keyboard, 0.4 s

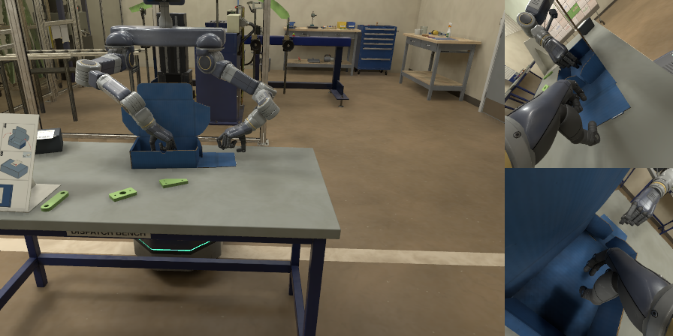R -352 567 1439, -14 99 6, 95 12 27, 30, tips 15 25 124, 24 70 125, 6 70 125, -10 41 66, -22 40 59. L -79 566 1473, -18 98 -1, 98 18 9, 30, tips 16 -16 107, 16 -78 107, 6 -44 74, -10 -41 66, -21 -39 60. Base. Camera 601, 1 40 92, 100 -2 0

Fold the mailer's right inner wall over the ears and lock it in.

R> d1 f25 w2 thumb 0 -3 0 index 1 0 0 middle 0 1 1 ring 0 0 1 little 1 -1 0 L> d1 f4 w1
